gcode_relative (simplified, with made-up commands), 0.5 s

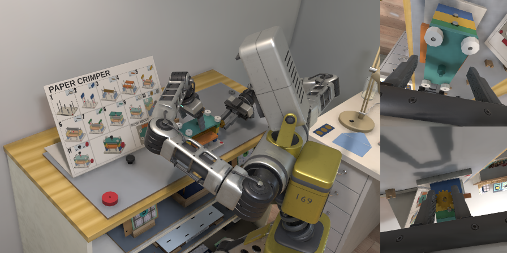R 336 -347 56, 30 82 -49, -94 34 -1, 27. L 397 -170 147, -14 -39 -91, 95 -32 -1, 86. Base. Camera -97 1053 1016, 31 -77 -56, -89 -44 10

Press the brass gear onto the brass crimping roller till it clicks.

T1 G91 G1 X4.8 Y10.4 Z0.6 A0.0 B0.0 C0.4 S0.2
T2 G91 G1 X0.2 Y0.5 Z-13.7 A0.0 B0.0 C-0.3 S86.1
